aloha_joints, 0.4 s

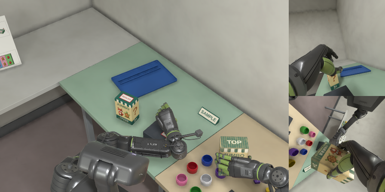R joints 76 67 -61 102 137 -62 -129, 481 -188 290, 68 57 -46, -67 74 -9, 96, tips 16 -13 123, 21 105 124, 4 102 126, -13 101 122, -28 107 100. L joints 62 16 -75 85 -38 -115 104, 617 189 217, 71 56 -43, -6 -56 -82, 20, tips 15 -23 125, 15 -72 126, 6 -44 74, -10 -40 66, -21 -40 60. Torso joints 364. Base. Camera -352 -426 1396, 57 44 -69, 60 -80 -2
[1.083, 0.284, -1.306, 1.478, -0.671, -2.012, 1.811, 0.21, 0.015, -0.023, 0.125, 0.015, -0.072, 0.126, 0.006, -0.044, 0.074, -0.010, -0.040, 0.066, -0.021, -0.040, 0.060, 1.334, 1.172, -1.068, 1.788, 2.391, -1.088, -2.257, 1.00, 0.016, -0.013, 0.123, 0.021, 0.105, 0.124, 0.004, 0.102, 0.126, -0.013, 0.101, 0.122, -0.028, 0.107, 0.100, 0.364, 0.000, 0.000, 0.000]

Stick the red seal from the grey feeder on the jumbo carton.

[1.081, 0.290, -1.302, 1.475, -0.667, -2.004, 1.817, 0.21, 0.015, -0.023, 0.125, 0.014, -0.071, 0.125, 0.006, -0.044, 0.073, -0.010, -0.040, 0.066, -0.021, -0.040, 0.059, 1.339, 1.160, -1.072, 1.786, 2.381, -1.085, -2.247, 0.90, 0.015, -0.001, 0.126, 0.021, 0.099, 0.126, 0.004, 0.094, 0.126, -0.012, 0.099, 0.122, -0.028, 0.107, 0.100, 0.364, -0.034, -0.057, 0.001]
